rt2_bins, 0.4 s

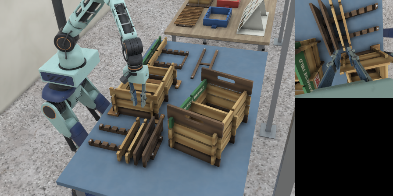R 496 -202 994, 1 -1 -100, -100 -1 -1, 26. Base. Camera 1021 -1296 1944, -32 72 -61, 93 35 -7

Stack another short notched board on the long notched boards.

0 128 128 128 128 128 128 206 117 91 128
